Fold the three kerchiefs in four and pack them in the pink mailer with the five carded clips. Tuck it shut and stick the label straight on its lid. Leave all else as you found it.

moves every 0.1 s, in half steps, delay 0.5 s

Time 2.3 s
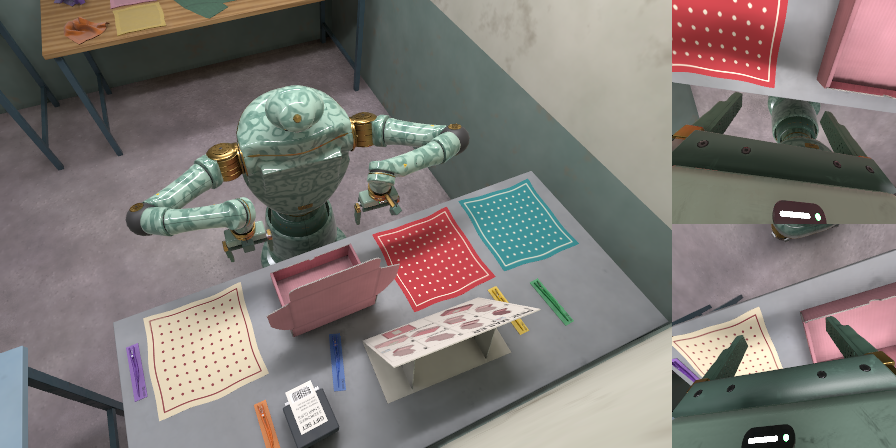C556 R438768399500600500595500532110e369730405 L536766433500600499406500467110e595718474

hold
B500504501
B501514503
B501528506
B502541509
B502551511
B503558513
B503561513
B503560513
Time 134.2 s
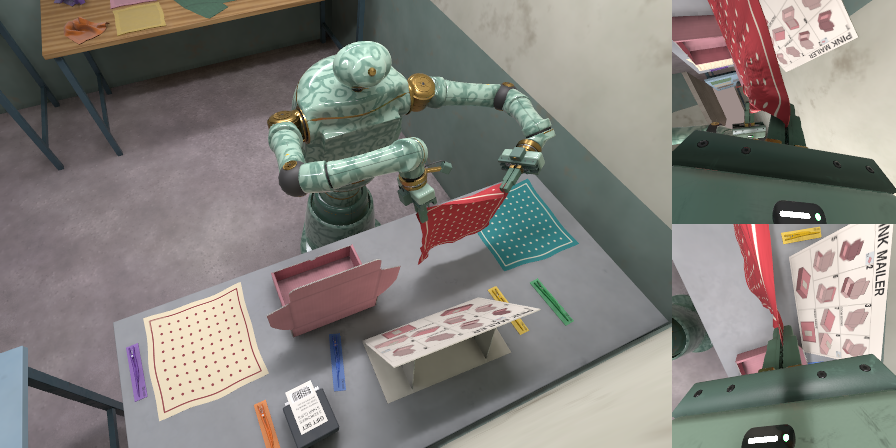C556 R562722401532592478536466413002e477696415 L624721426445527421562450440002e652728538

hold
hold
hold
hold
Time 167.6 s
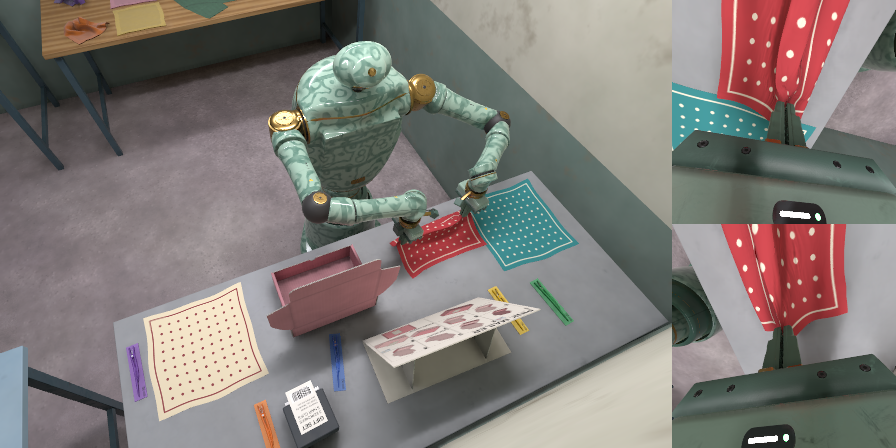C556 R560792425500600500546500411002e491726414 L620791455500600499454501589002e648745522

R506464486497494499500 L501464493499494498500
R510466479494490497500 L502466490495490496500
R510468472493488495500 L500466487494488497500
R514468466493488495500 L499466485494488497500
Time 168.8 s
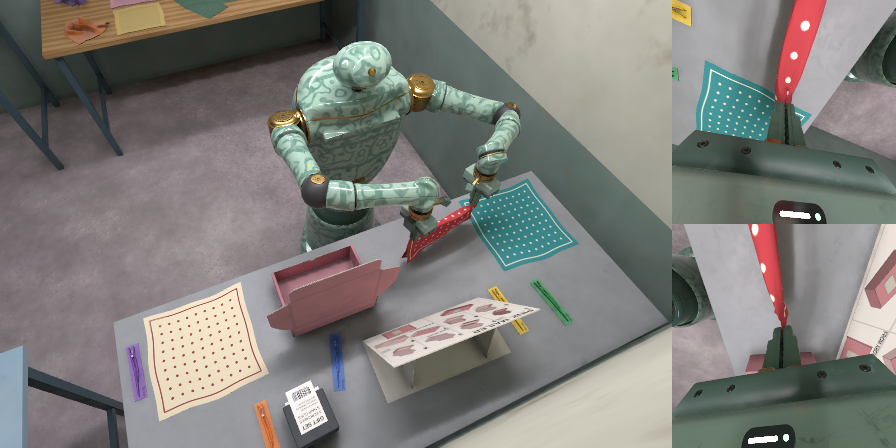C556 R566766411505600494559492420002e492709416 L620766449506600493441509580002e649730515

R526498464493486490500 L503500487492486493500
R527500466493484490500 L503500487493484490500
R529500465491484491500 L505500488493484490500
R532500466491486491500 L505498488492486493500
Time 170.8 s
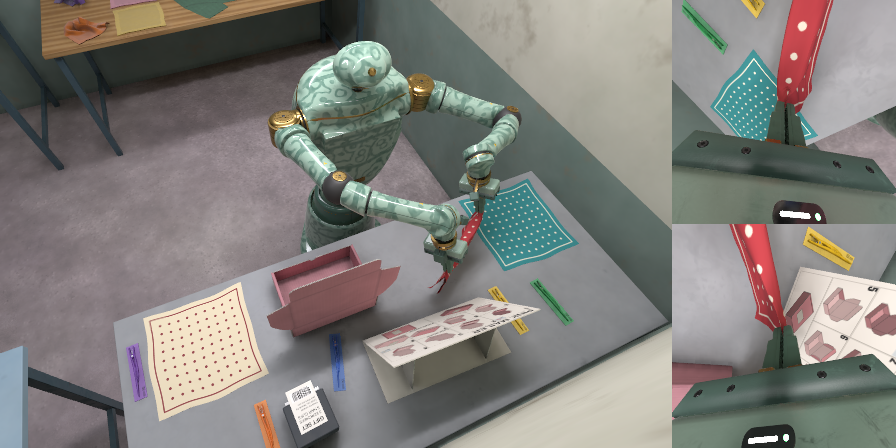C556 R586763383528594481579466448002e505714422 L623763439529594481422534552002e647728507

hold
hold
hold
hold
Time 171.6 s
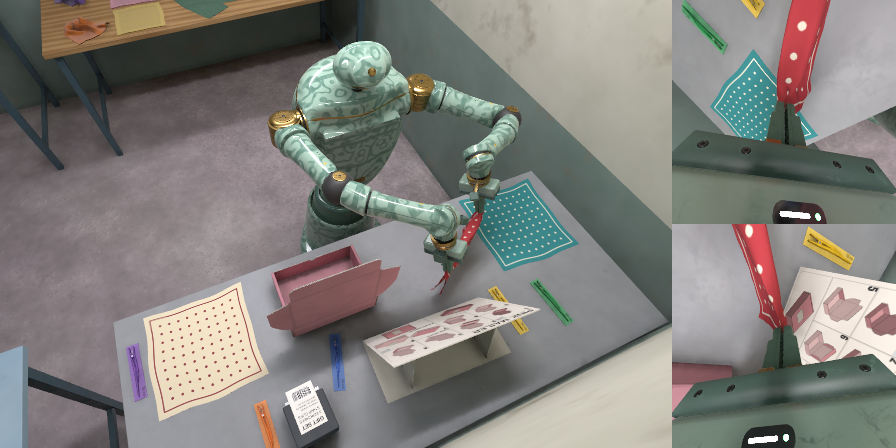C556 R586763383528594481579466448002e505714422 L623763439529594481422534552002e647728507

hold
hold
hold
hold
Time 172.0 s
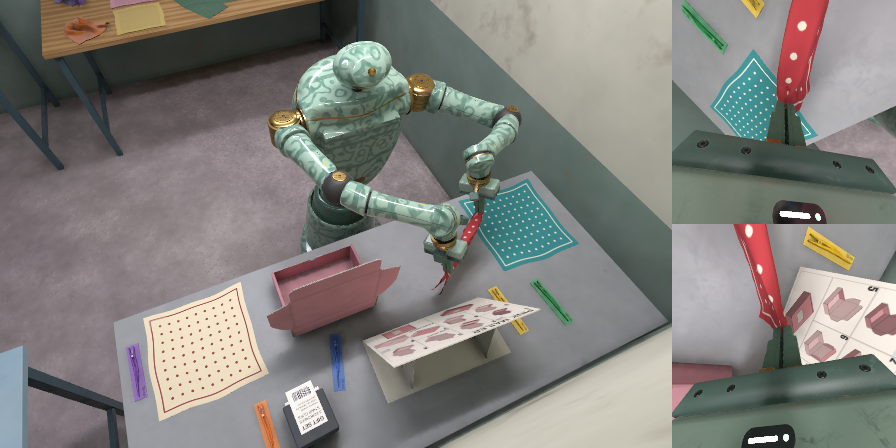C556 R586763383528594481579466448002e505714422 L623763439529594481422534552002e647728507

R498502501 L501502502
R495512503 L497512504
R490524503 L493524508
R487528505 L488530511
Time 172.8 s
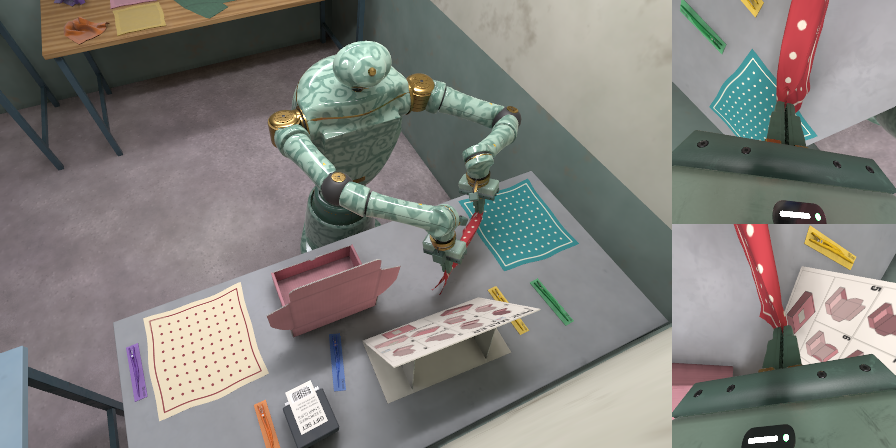C556 R585766383528594481579466448002e504715421 L622766440529594481422534552002e647729508

R478520514501500502500e473514487 L478520514
R478522514 L479522515501500502500
R479524515501500502500 L479524515
R481524515501500502500 L481524515501500502500
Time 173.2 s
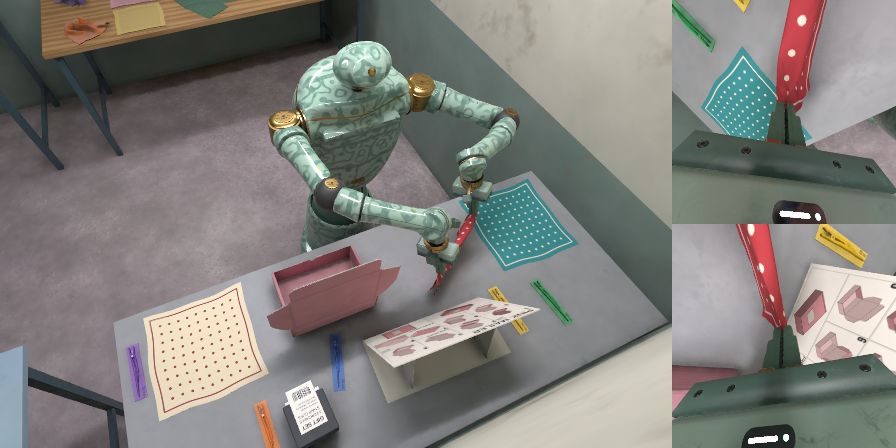C556 R581771385528594482579467449002e498717418 L619771442528594481421534552002e647732509

R478524514 L478524514
R478526514501500502500 L478526514503500501500
R478526514501500502500 L478526514503500501500
R478526514501500502500 L479526515501500502500
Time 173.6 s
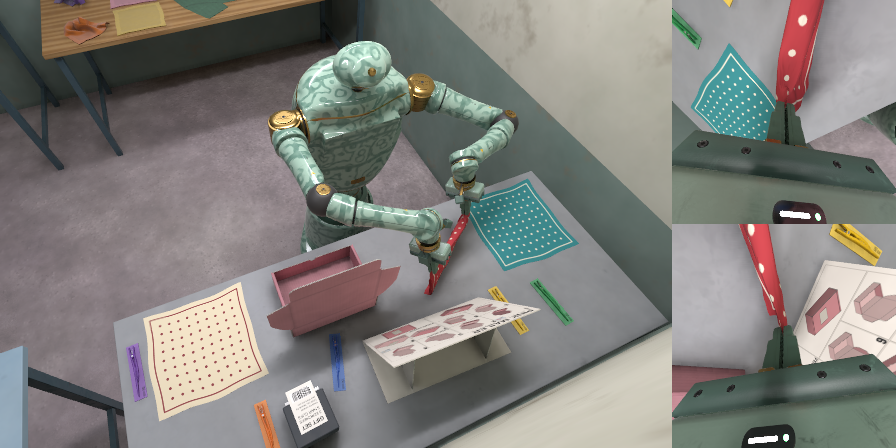C556 R577776388527595482579468448002e493720415 L614776445527594482421533552002e647734509

R479526515501500502500 L477526516501500502500e496522500
R477526516 L479526515501500502500
R478524514501500502500 L478526514501500502500
R477524512 L478526514501500502500
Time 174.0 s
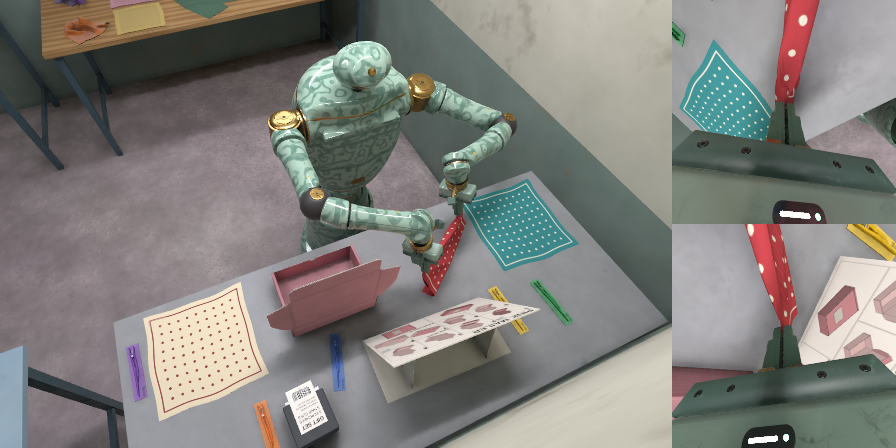C556 R573781391526595483580469448002e489722414 L610781447527595483421532552002e646736508

R480524513501500502500 L478524514501500502500
R480524513501500502500 L481524515
R481524515 L481524515501500502500
R479524515503500501500 L479524515
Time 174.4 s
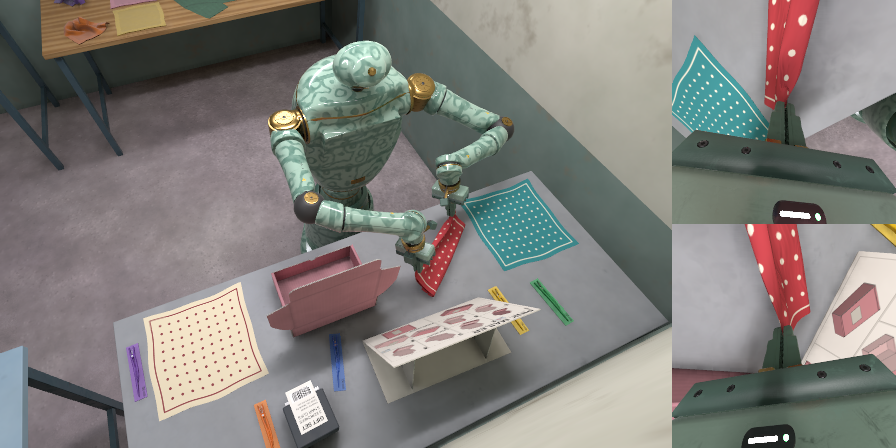C556 R568787394525595483580470448002e484725412 L605787451525595483420530552002e645740508

R478524514 L478524514501500502500
R478524514501498502500 L480524513
R480524513 L480524513501498502500
R481522512501500502500 L481524515
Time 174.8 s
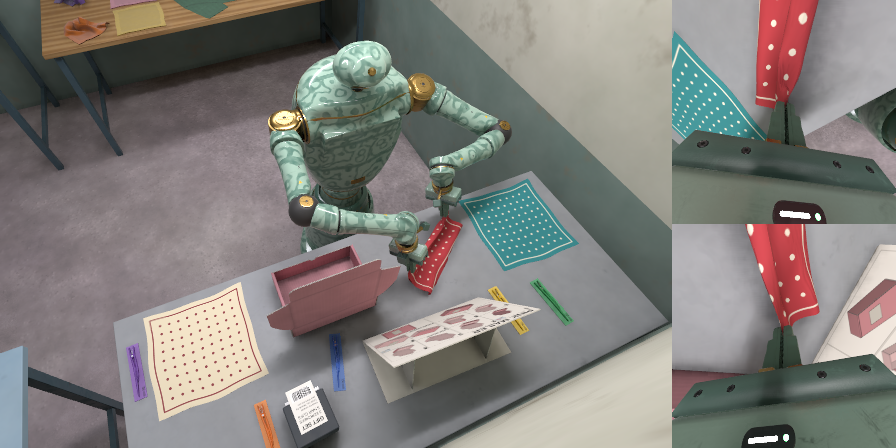C556 R564791397524596484580471447002e481726412 L602792453525596484420530553002e644743507

R481522512 L481522512501500502500
R481520512501500502500 L483520511
R483518511502500504500 L484518513501500502500
R485516510 L486516512501500502500
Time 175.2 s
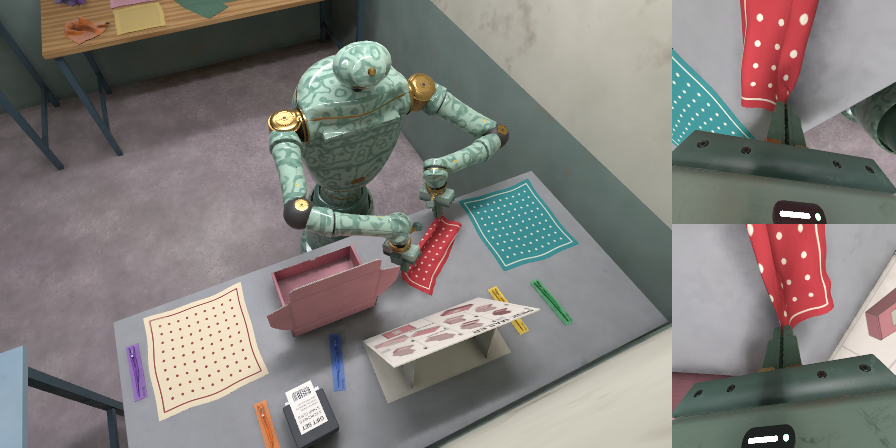C556 R559797400523596485581472448002e477730411 L597797457523596485420528553002e643747507

R487516509 L487514509
R488514508 L488512506
R489510506 L489512506
R495506503 L494506505
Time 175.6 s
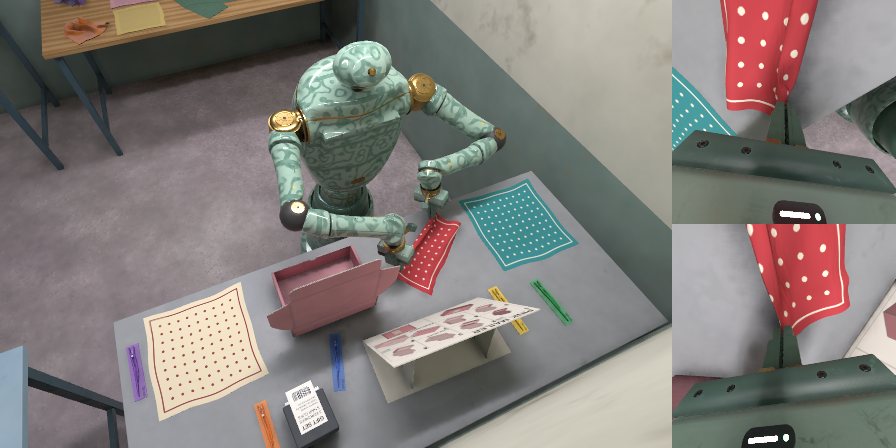C556 R556801402522596486581473447002e475731411 L593801459523596485420527553002e642749506

hold
L500500500
hold
R498498501500500500513 L500500500500500500513
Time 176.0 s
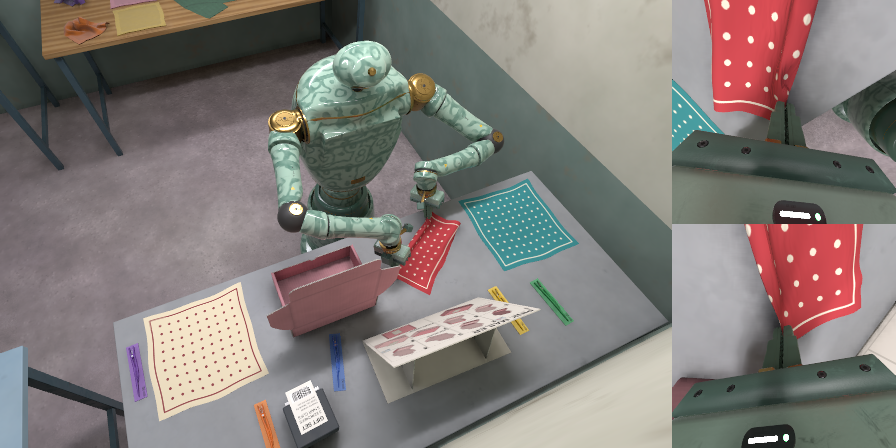C556 R553804404521597486581475447002e473733411 L591805460522596485419527553002e640752506

L499498503
R496498502500500500517 L497498504500500500528
R496498505 L496496502
R495494503500500500507 L495494503500500500533
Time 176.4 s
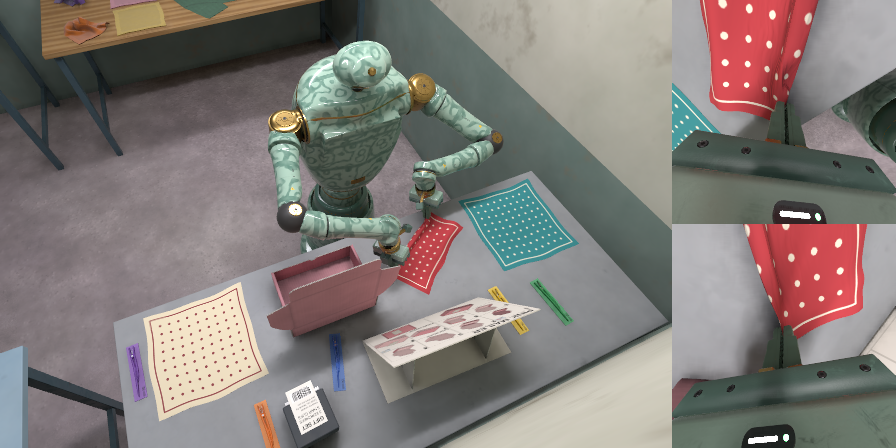C556 R553805404521597486581475447002e472733411 L590805461522596485419527553002e640752506

R495482503502500504500 L493482504502500504500
R493470504504500507506 L494470505505500506506
R494456505505500509500 L494456505506500508500
R492450506506500508504 L494450505506500508504
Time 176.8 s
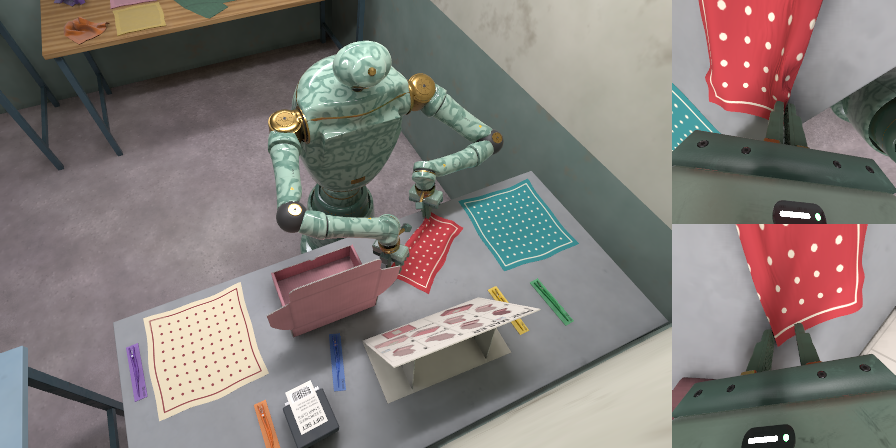C556 R552805404521597486581475447030e472733411 L590805461522596485419526553019e640752506

R494452505508508507500 L496452502506508508500e509476500
R497460506507518505500 L500462496505518509500e508486507
R502468508507526505500 L507470487505526509500e509492513
R505470509509530504505 L516470478505530509505
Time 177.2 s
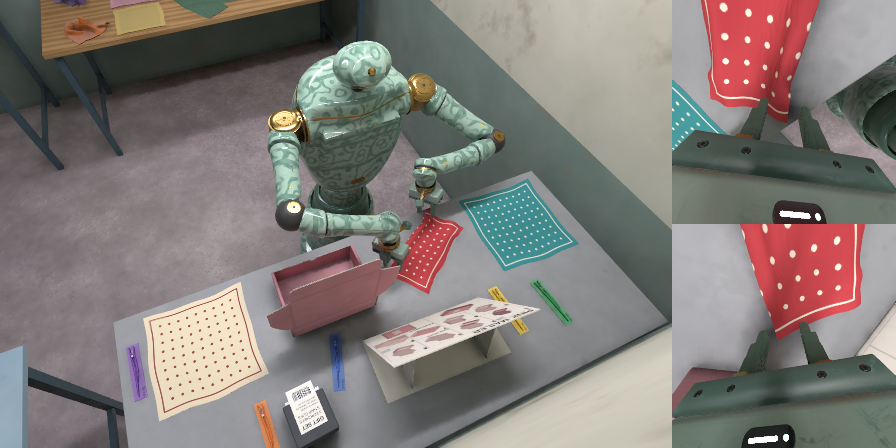C556 R551800405518598488582478446043e472730410 L589800462519597487419523554043e641750504

R507472510508530503500 L525472469506532508500
R508474512508530503503 L532474461505532506503
R514476513508532503500 L542476451504532507500
R516478514510532502500 L548478444504532507500
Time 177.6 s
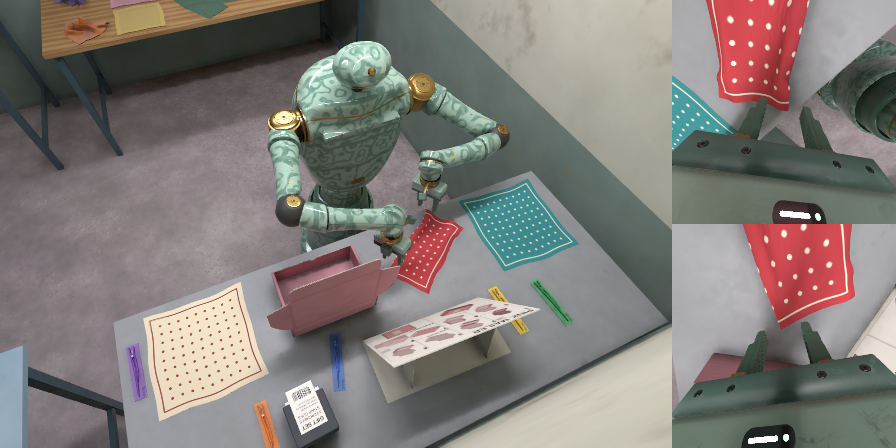C556 R550791406513599492578484439047e473724410 L588791462512599490422516561047e643744504

R519482515510532502500 L555480436504532507500
R520486517509530504505 L560482429504532507505
R523488518509530504500 L566488423502532508500e484512472
R525492518508530503500 L568492422502530508500e478514462
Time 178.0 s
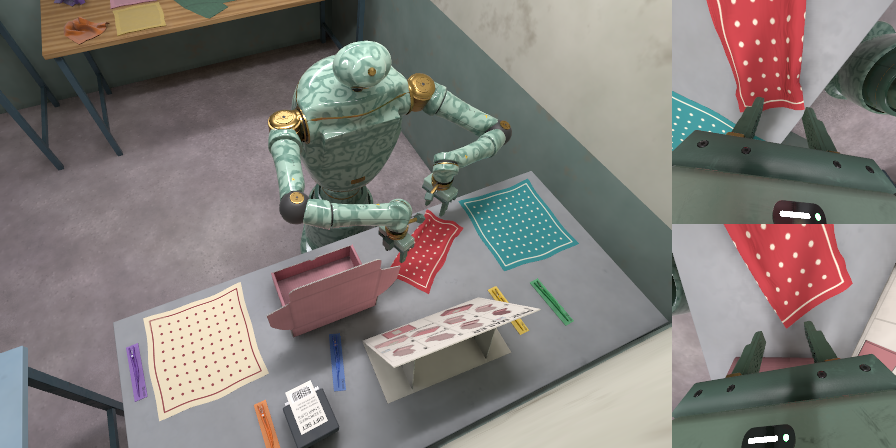C556 R552785409509599496560491420055e477721411 L595785453503600493440508580055e644742507

R518496513504520500500 L545496448502520504500
L519498479500508500500
R499498503500500500500
R498498501
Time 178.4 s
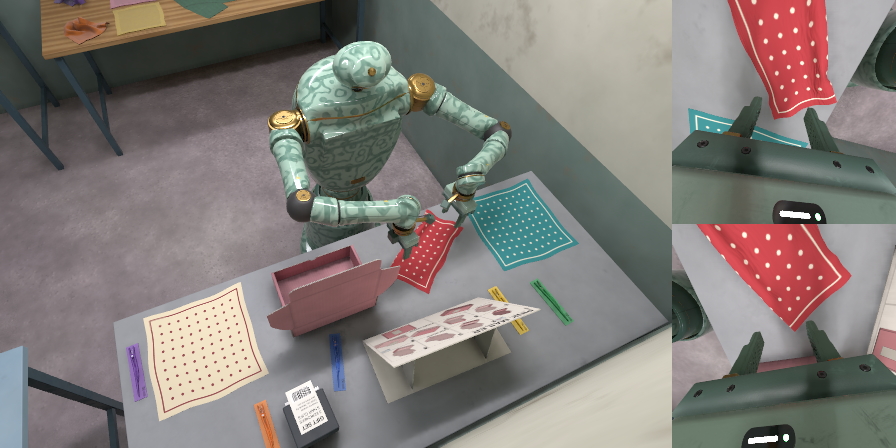C556 R557781412507600501541498409060e482720412 L608781439496600496460502591060e642743503

hold
R500500500500502500503 L499502498500502500503
R503504514500510496503 L494504489499510498500
R508508529501522493500 L489508479499522498500
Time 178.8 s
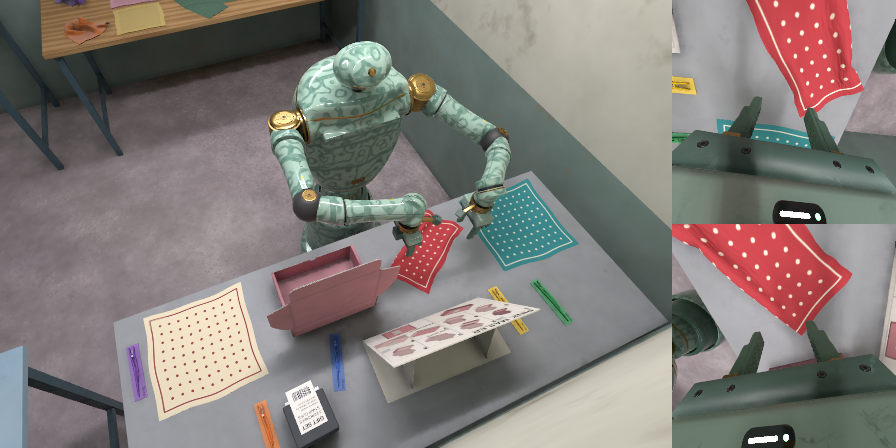C556 R559781414506600502532500405060e485721412 L614781432493600498468500595060e640744499

R509510536502528490500 L486510473501528497500
R511512535501530488503e493532499 L485512476501530497503
R513514534501530488500 L485514479499530498500
R512514532502530490500 L484514481499530498500
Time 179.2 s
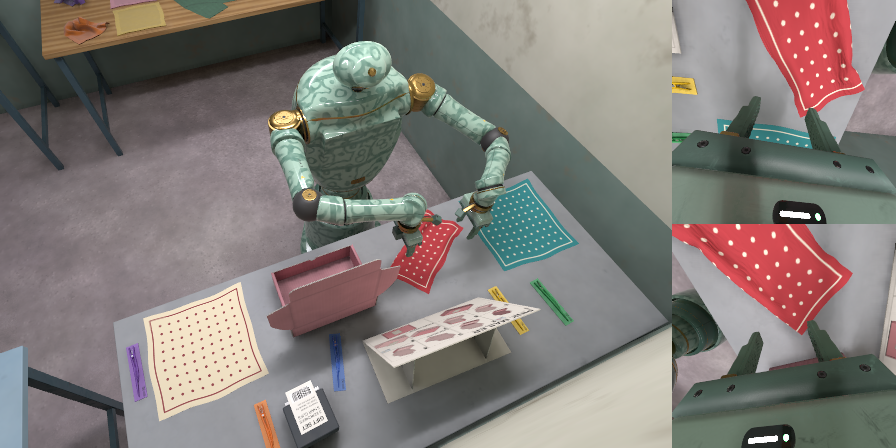C556 R559781414507600502531500405063e485721412 L614781432494600498469500595063e640744499

R513514529502528490500 L484514481499528498500
R516516526502528490504 L482514482499528498504
R517516525502530490500 L482516487498530496500
R518516522500528491500 L481518490498530496500
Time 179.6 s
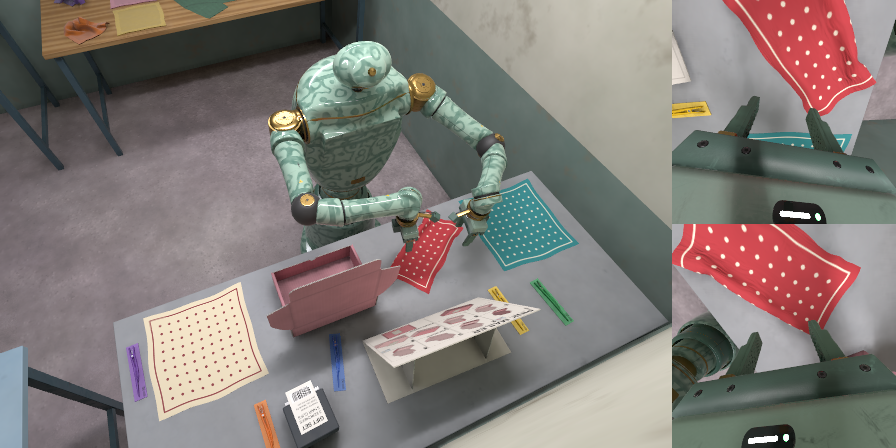C556 R562783421514599501511499401066e483725412 L611783427495600499489500599066e636745494

R517518520497526490500 L480518492499526498500
R518518518497526490500 L481518494500524500500
R519520515498526492500 L479520495499526498500
R519520515498526492500 L479522495499526498500
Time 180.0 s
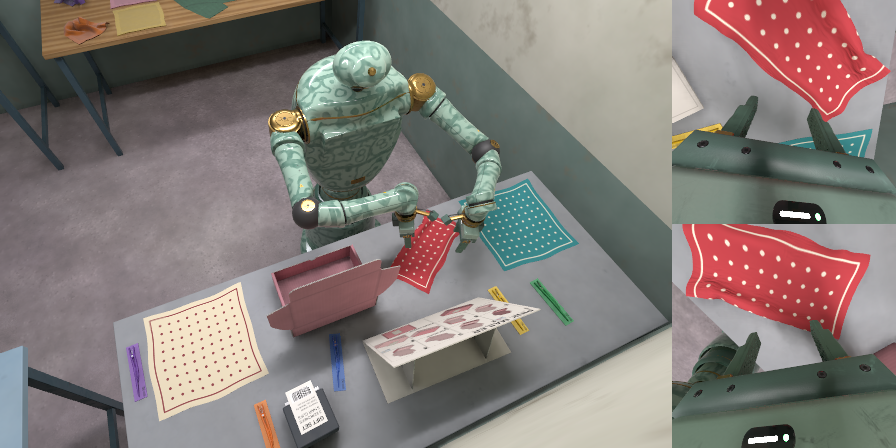C556 R565787427521598497487500401070e484733413 L607787423496600500513500599070e631749489

R519522515496526493500 L478522496499524498500e478526493
R521524514496524493500 L478524496499524498500
R523526513498524492500 L479524498499524498500
R521524510498524492500e521506510 L479524499500524500500
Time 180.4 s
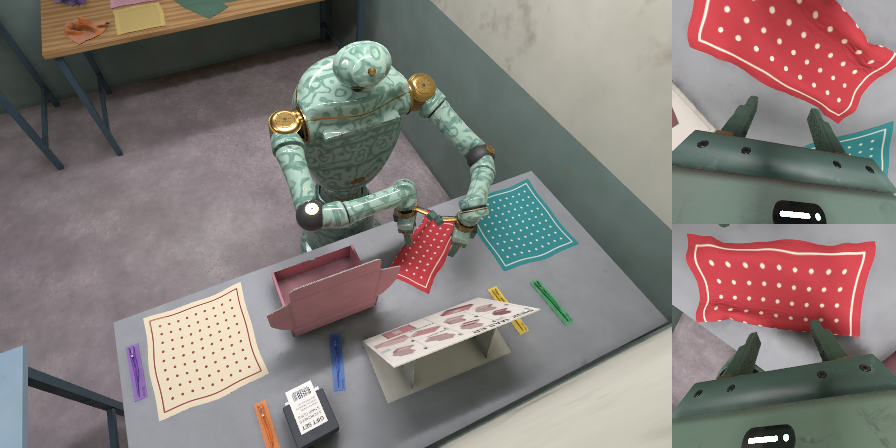C556 R569791430526596492471500404070e486736414 L603791421497600501529500596070e628752487

R512514505497516495500e516496505 L487516500500516500500
R505504502e507496501 L494506501
R501500502
hold
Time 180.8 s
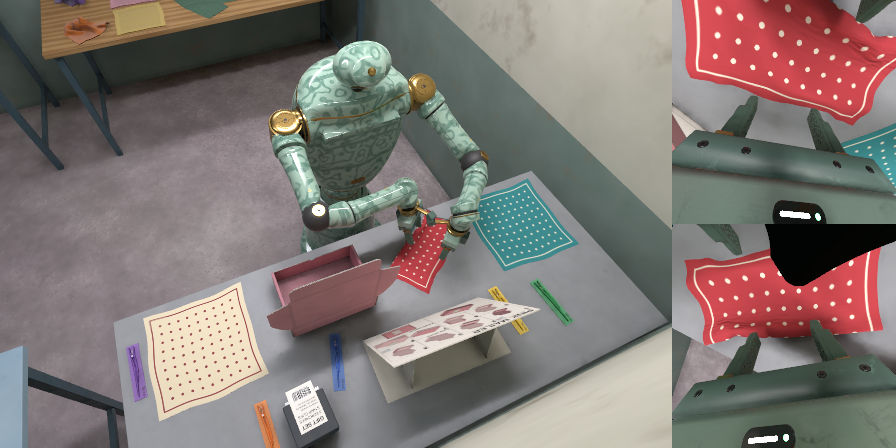C556 R573796433529594484452500412070e491742417 L598796420499600501548500588070e623758486

hold
hold
hold
hold
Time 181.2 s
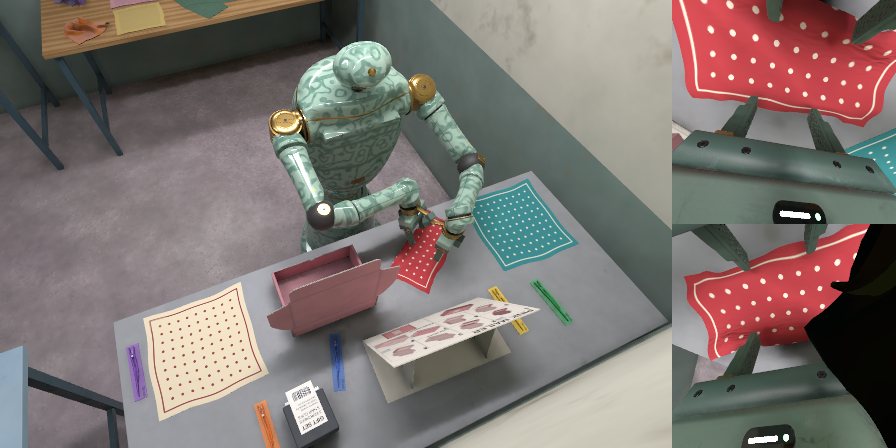C556 R575798434530593481446500416070e493742418 L596798420499600501554500584070e622759485

hold
R496508497 L501508502
R495514496e495496498 L502516504
R495518494e496494497 L502522504
R495516494e496494497 L501520502
R493520495e495502498 L501522502
R495516494 L501518502
R496510497 L500512504
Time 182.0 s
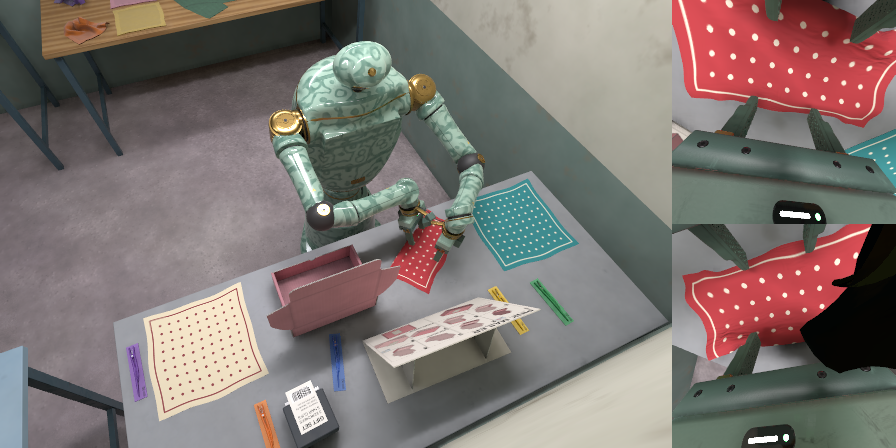C556 R575800434530594481446500416070e493742418 L597800420499600501554500584070e622760486

L501504502
L500500500
hold
hold
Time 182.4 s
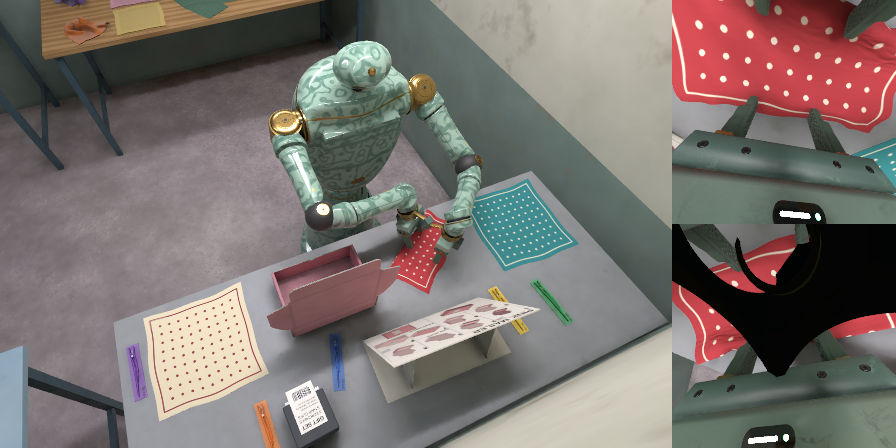C556 R574803432530594481446500416070e492741417 L597804421499600501554500584070e621762487

hold
R498504501 L500504500
R498510501 L500508500
R500514500 L500512500
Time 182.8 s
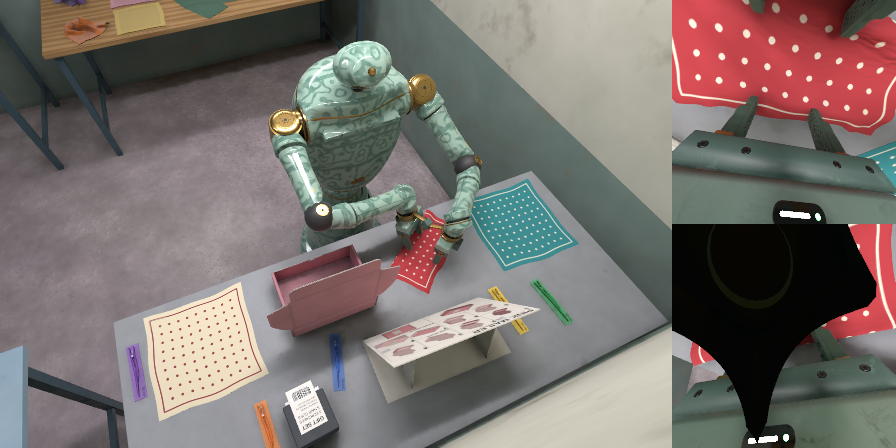C556 R573804432530593481446500416070e491742417 L597805421499600501554500584070e621763487

R500512500 L500510500
R500512500 L500510500
R500510500 L498510501
R501506502
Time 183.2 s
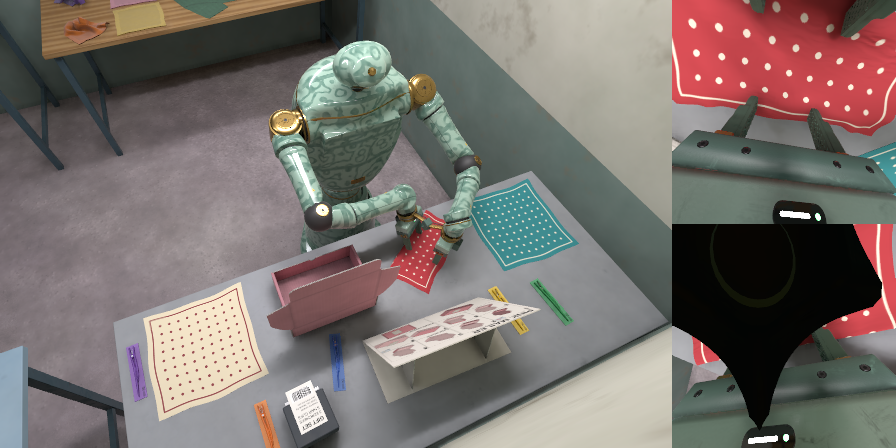C556 R573805432530593481446500416070e491742417 L597806421499600501554500584070e620764487

L500502500
hold
hold
R500504500 L500504500
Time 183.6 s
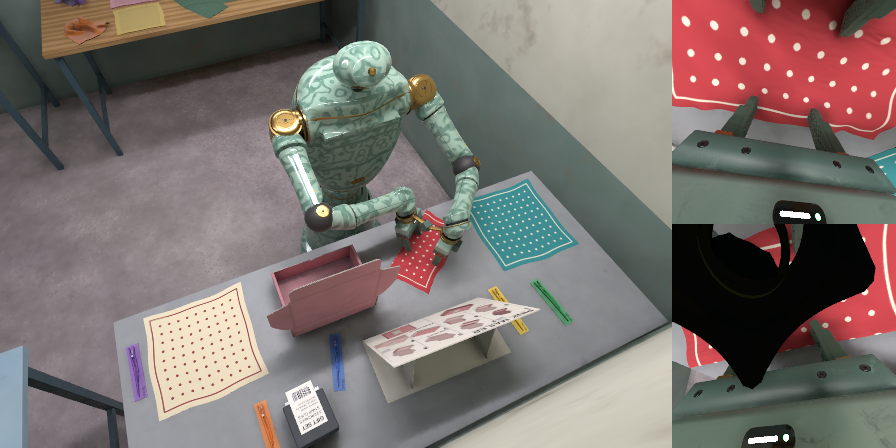C556 R573808432530594481446500416070e491744418 L597808421499600501554500584070e620765488

R500506500
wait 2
R500506500502500499490 L500504500498500501490
R500506500502500499490 L500504500498500501490
R500506500500500500494 L500504500500500500494
hold
L500504500501500502497
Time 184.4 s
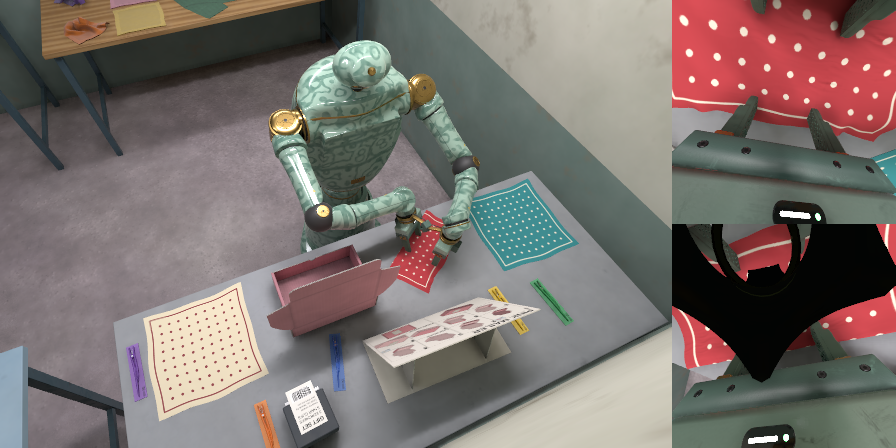C556 R573808432530593480446499416070e491744418 L597808421499600501554499584070e619765488

R500506500503500501497
hold
hold
R500506500500500500490 L500504500498500501490
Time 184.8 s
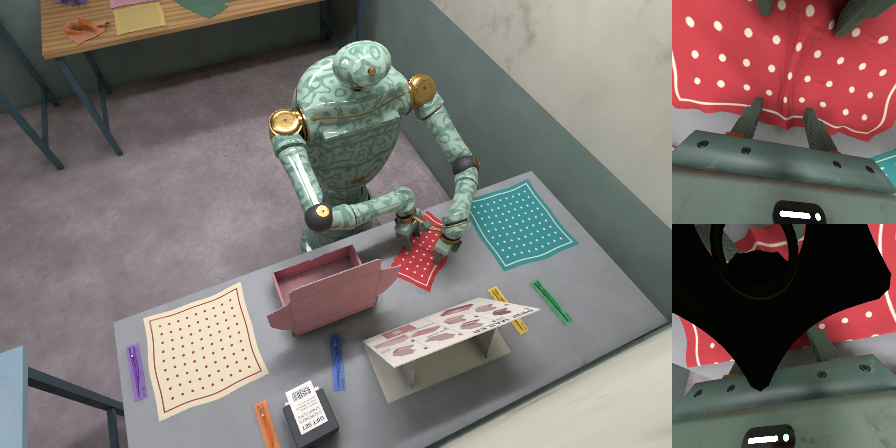C556 R573808432530593480446499416056e491744418 L597808421500600501554500584057e620765488

R500506500500500500490 L500504500498500501490
R500506500502500499497 L500504500500500500497
hold
hold
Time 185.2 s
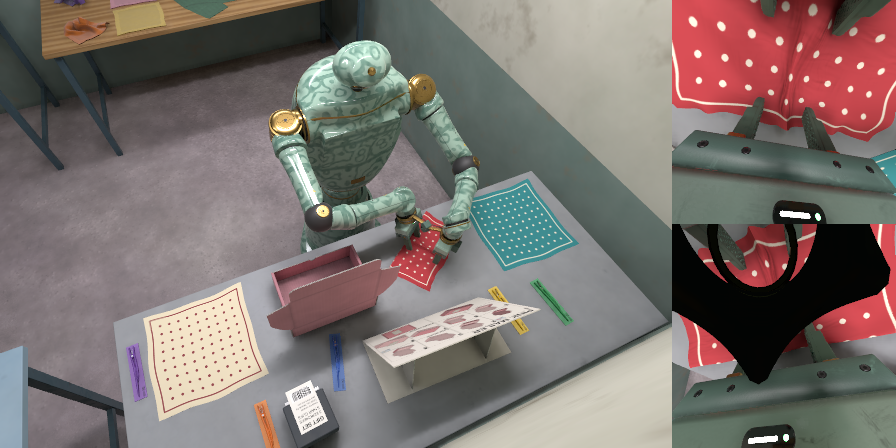C556 R573808432530593480446500416054e491744418 L597808421499600501554500584054e620765488

hold
R498506501501500502490 L500504500500500500490
R498506501500500500490 L500504500500500500490
R500506500500500500497 L500504500501500502497
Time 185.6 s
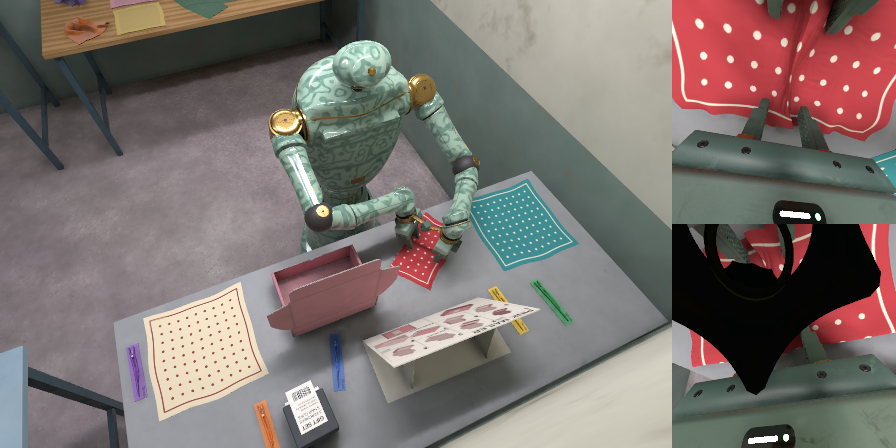C556 R573808432530593480446500416041e491744418 L597808421499600501554500584041e620765488

hold
hold
hold
R500506500503500501490 L500504500500500500490
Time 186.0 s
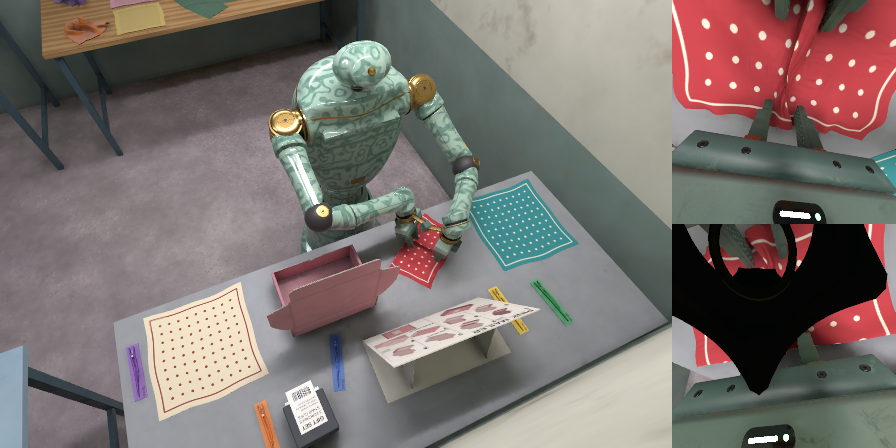C556 R573808432530593480446500416031e491744418 L597808421500600501554500584031e620765488

R500506500503500501490 L500504500500500500490
R500506500500500500496 L500506500498500501496
hold
L501506502500500500497
hold
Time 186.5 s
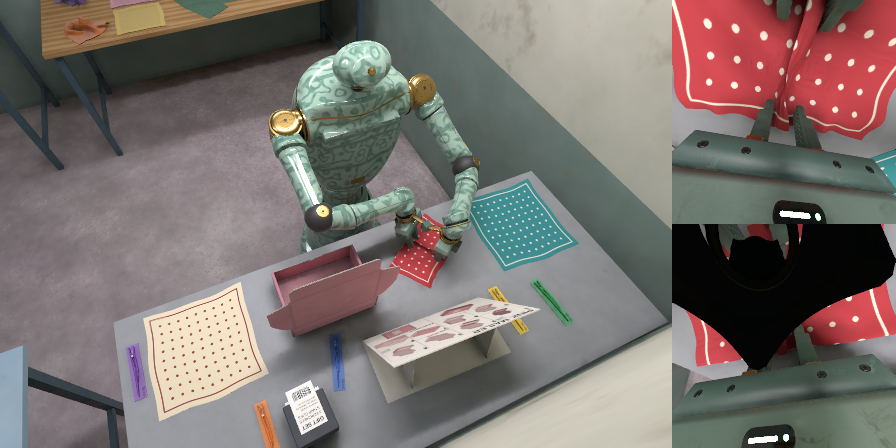C556 R573808432530593480446500416028e491744418 L597808421499600501554500584028e620765488

L500506500
R498506501501500502492 L500506500500500500493
R498506501501500502492 L500506500500500500493
hold
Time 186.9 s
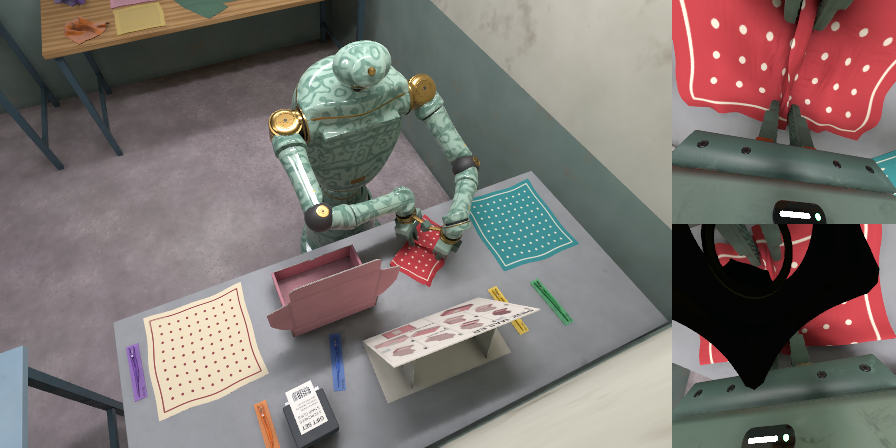C556 R573808432530593480446500416016e491744418 L597808421499600500554500584013e620765488

hold
hold
hold
hold
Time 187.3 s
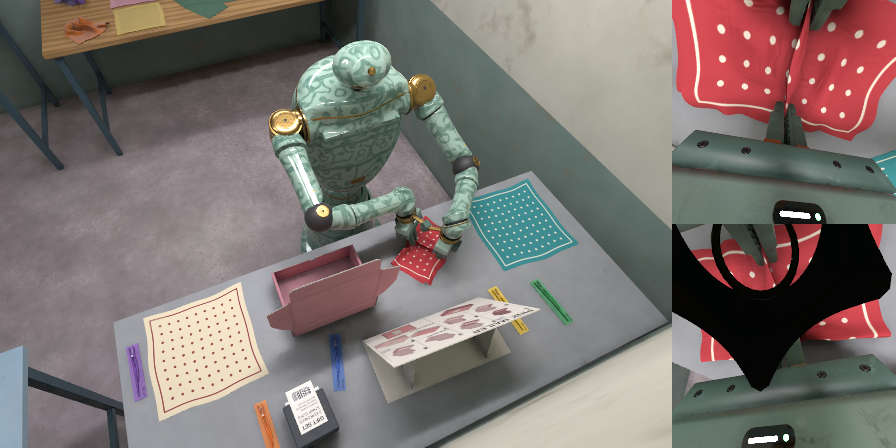C556 R573808432530593480446500416006e491744418 L597808421499600500554500584004e620765488

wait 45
R497500499 L503500501
R497494499 L503492501
R500486500500500500495 L502484499
R500478500 L502478499
R498474501 L501476502
R498474501 L501474502
R499470503500498500500 L502468499500498500500
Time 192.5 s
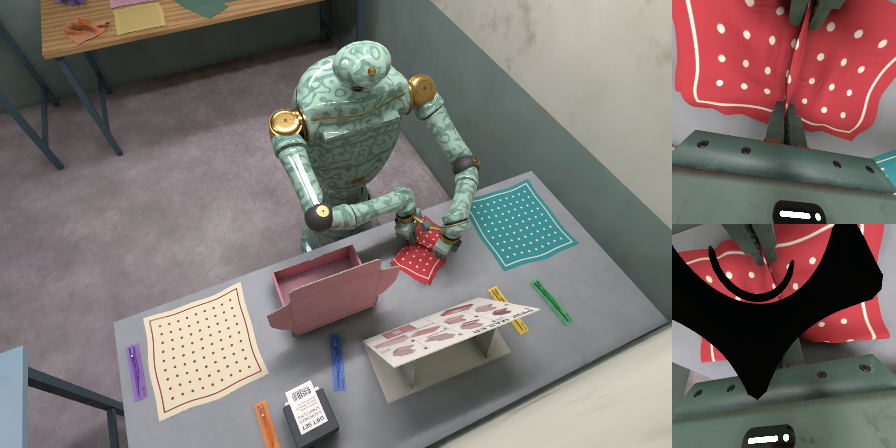C556 R573807432530593480446500416006e491744418 L597808421499600501554500584004e620765488

R499464503500496500500 L502464499500496500500
R499458503501494502500 L502458499500494500500
R497454504501494502500 L501454497502494499500
R497450504500494500500 L503450496502494499500e509468486
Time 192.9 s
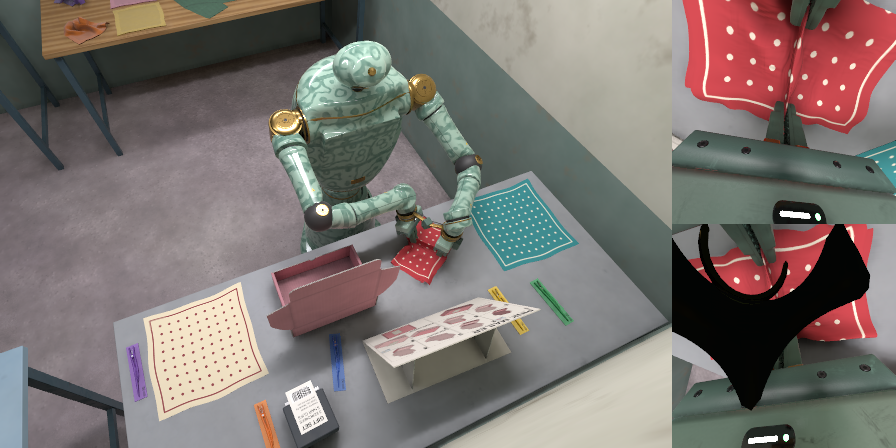C556 R573803432530593480446500416003e491742417 L597804421499600500554500584004e621763488

R497448504500494500500 L503448496500494500500
R497448504501494502500 L504446498499494498500
R497448504501494502500 L504448498499494498500
R496448502500494500500 L502448499500494500500
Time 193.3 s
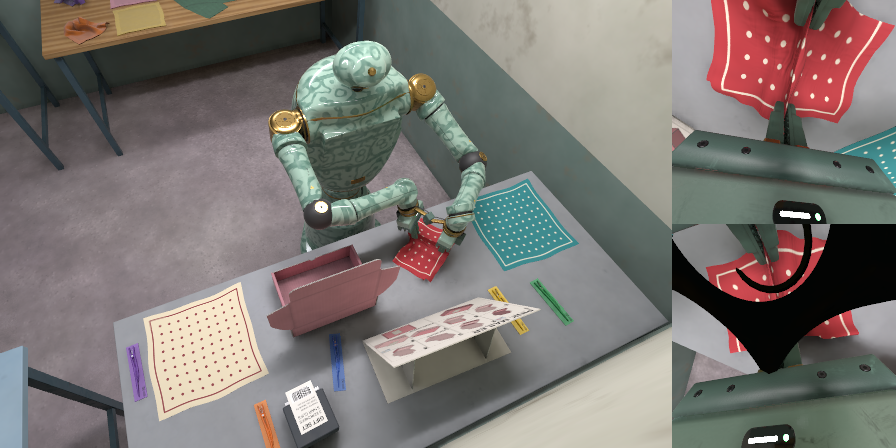C556 R573794433530593482449500414003e491736416 L597795421499600501551500586004e624756485

R494450501500492500500 L500448500500492500500
R492448497501492502500 L500446500499492498500
R489446497501492502500 L498446501499492498500
R487450496501492502500 L496448500500492500500
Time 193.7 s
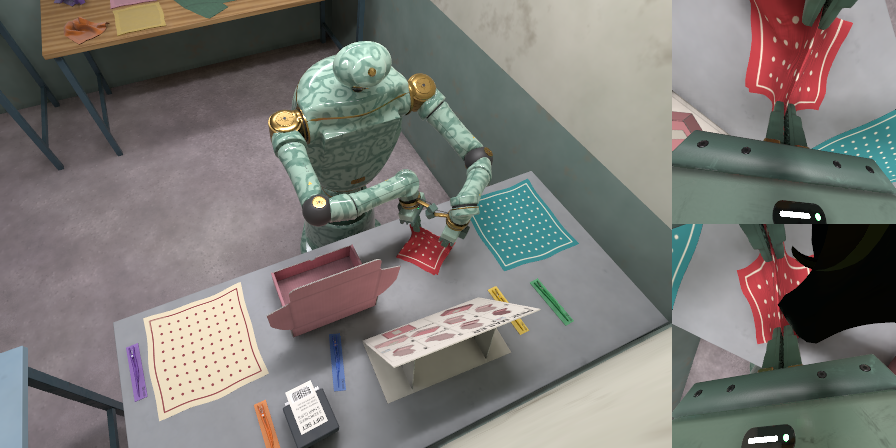C556 R573783433531593483452500412003e491729415 L597784420499600500548500588004e626749483

R486452494500492500500 L496450500500492500500
R482454491500488500500 L493452499499488498500
R476456488498482501500 L487456497497482499500e498466492
R466458482496478502500 L476456497496478500500e494470489
